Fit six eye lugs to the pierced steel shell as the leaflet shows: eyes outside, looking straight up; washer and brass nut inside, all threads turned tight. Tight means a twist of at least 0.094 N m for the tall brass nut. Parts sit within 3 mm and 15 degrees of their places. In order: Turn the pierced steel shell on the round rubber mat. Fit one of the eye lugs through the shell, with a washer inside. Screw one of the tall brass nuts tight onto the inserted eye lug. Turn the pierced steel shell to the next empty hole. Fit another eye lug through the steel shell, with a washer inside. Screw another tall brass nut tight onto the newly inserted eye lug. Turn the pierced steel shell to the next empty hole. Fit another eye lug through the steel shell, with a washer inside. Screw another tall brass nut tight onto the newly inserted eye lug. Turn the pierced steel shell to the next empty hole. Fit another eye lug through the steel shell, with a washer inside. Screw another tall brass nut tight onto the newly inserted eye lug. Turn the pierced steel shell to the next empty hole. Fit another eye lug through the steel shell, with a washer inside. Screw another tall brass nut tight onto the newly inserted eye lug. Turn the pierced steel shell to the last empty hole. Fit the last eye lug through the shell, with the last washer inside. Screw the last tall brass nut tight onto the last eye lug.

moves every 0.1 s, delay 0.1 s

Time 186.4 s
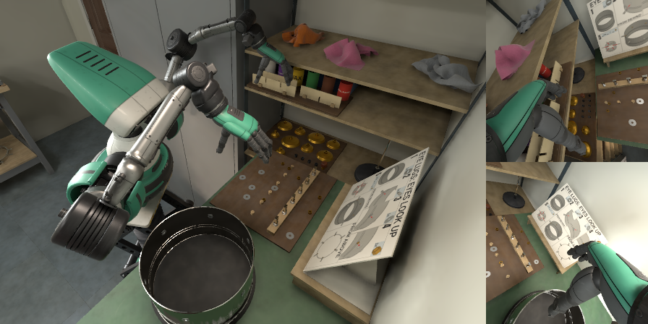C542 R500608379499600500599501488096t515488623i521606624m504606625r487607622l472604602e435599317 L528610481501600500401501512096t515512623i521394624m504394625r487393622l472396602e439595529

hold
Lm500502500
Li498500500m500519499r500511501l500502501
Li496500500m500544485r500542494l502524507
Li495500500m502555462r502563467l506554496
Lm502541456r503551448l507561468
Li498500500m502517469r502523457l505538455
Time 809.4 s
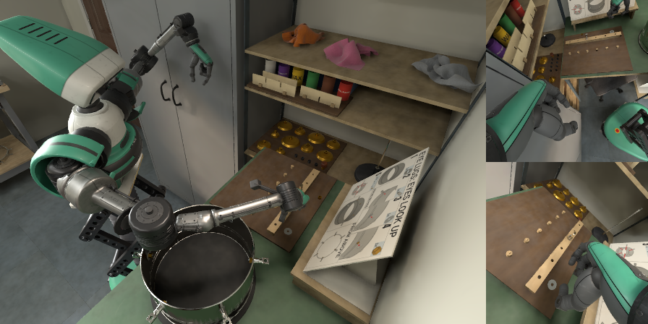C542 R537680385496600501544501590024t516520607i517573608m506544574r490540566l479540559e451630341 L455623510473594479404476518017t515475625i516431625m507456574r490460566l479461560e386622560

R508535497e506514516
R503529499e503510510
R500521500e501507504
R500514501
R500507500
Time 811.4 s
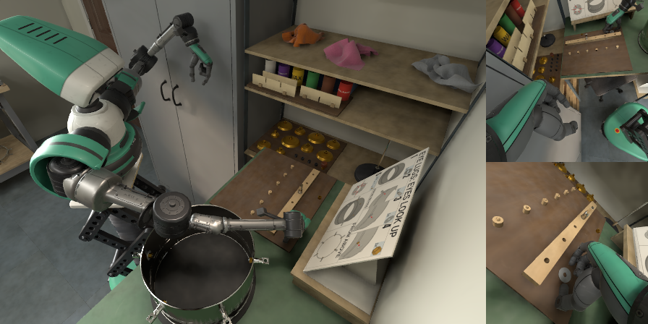C542 R542707384497600501544501590023t516520606i517573607m506544574r490540566l479540559e455642354 L455623510473594479404477518017t515475625i516431625m507456574r490460566l479461560e386622560

hold
Rt500502500i500499501
Rt500504500i500496501
Rt501505500
Rt501504500i500496501
Rt501503500i501496501
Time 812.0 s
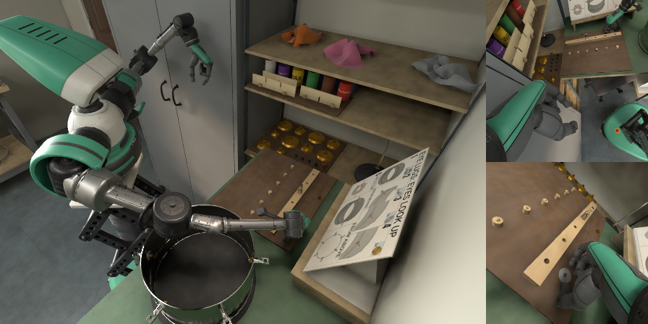C542 R542707385497600501544500590019t516523606i517570607m506544574r490540566l479540559e455642354 L455623511473594479404476518017t515475625i516431625m507456574r490460566l479461560e386622560

Ri500496501
Rt500502500i500496501
Rt500503500i500496501
Rt500503500i500496501
Rt500503500i500496501
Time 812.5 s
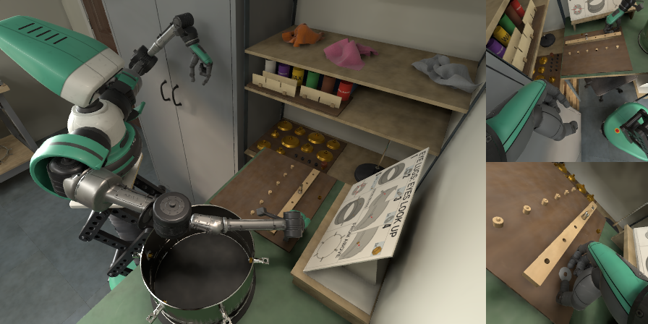C542 R542707385497600501544501590012t517527606i518565607m506544574r490540566l479540559e455642354 L455623510473594479404476518017t515475625i516431625m507456574r490460566l479461560e386622560

Rt500500499i500499500
Rt500503499i500497499m500500497r500500498l500500498
Rt501504498i501496498r500500497
Rm500500497l501500497
Rt501505498i501494498m500500497r500500497
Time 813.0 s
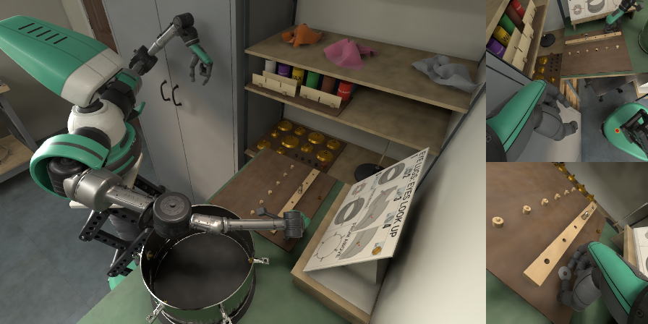C542 R542707385497600501544501590011t517528606i518564607m506544572r490540564l479540558e455642354 L455623510473594479404476518017t515475625i516431625m507456574r490460566l479461560e386622560

Rm500500497r500500497l501500498
Rm500500497r500500497l500500498
Rm500500497r500500497l500500498
hold
R500502498m500500497r500501497l500501498
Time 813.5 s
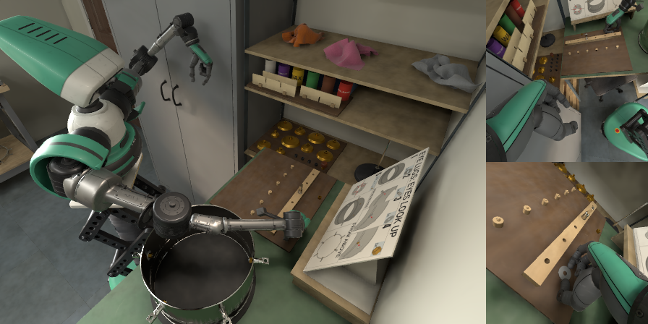C542 R542707385497600501544501590011t517528606i518565607m506544567r490540560l479540554e455642354 L455623510473594479404476518017t515475625i516431625m507456574r490460566l479461560e386622560

R500501498
R500500499m500500497l500501498
R500499499
R500498499i501494498m500501498r500501499l500501499
R499495499t500504498i501495498l500501499
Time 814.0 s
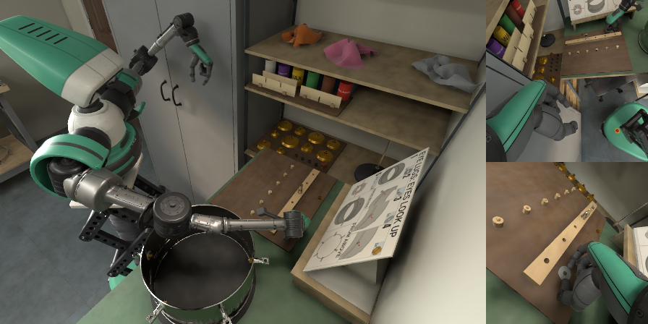C542 R542706384497600501544501590011t517528607i518565607m506544563r490541557l478541552e455642354 L455623510473594479404476518017t515475625i516431625m507456574r490460566l479461560e386622560

R499491500t500502499i501496499m500501500r499502499
R500486500t500501499i500497499m500500502r499501501l501499501
R500480500m500499504r500500502l501499502
R500471500r500499503l501499503
R499465500
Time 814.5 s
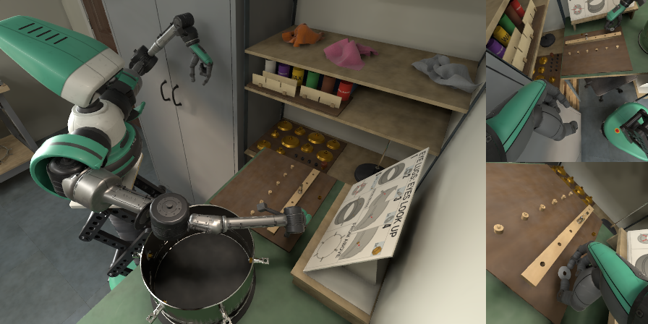C542 R542700384497600500544501590011t517528606i518565608m506544566r490542558l479541553e454639351 L455623510473594479404476518017t515475625i516431625m507456574r490460566l479461560e386622560

R495460502e496479484
R489458503
R481457506m500500501
R474457508t500502499i501496499
R467457510i501495498m500500499r500501499l500500499
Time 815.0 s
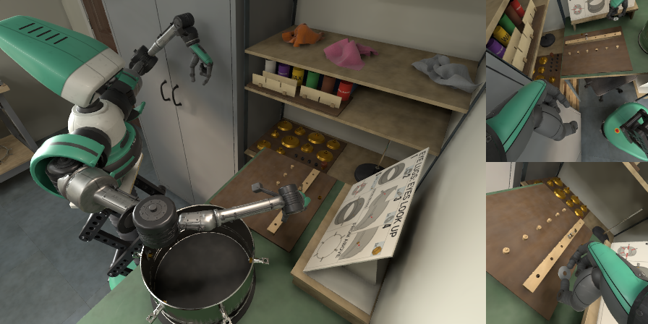C542 R536679386497600500543501590011t517528606i518565608m506544567r490541560l479541554e451629341 L455623510473594479404476518017t515475625i516431625m507456574r490460566l479461560e386622560

R463459511t500503499m500501498r500501498e479481471
R465464510t500504498i501494497m500500497l500501498e481482477
R470470509m500501498r500501498
R479478507m500501498r500501498l500501498
R486487504
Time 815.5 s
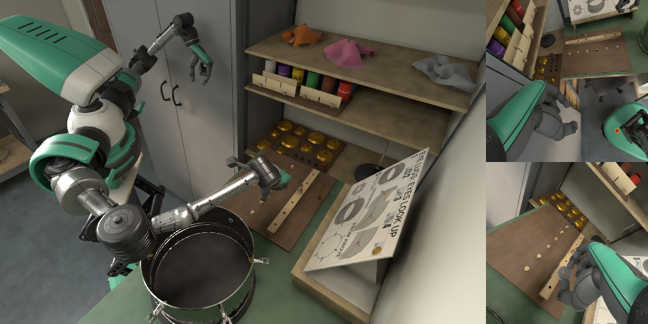C542 R519660391497600500544501590011t517528607i518564608m506545564r490543557l478541552e441620327 L455623510473594479404476518017t515475625i516431625m507456574r490460566l479461560e386621560

R493493502i501495498
Rt500502499i501496499
Rt500501499i501497499m500499502r500499501l501499502
Rm500499503r500499502
R500499500i500497498m500499503r500499503l501499502
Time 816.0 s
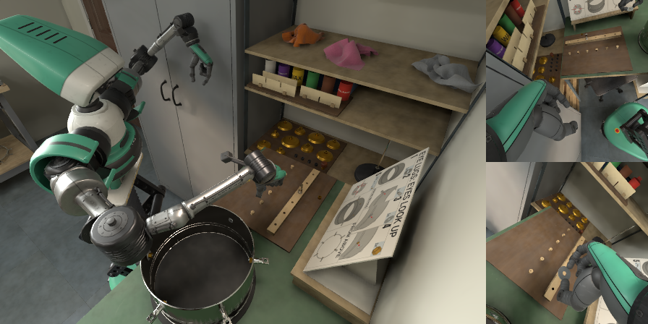C542 R516658392496600500543502590011t517528607i518564608m506545564r490542557l478541552e439620325 L455623510473594479404476518017t515475625i516431625m507456574r490460566l479461560e386621560

Rl500499502
hold
R500499501
hold
hold
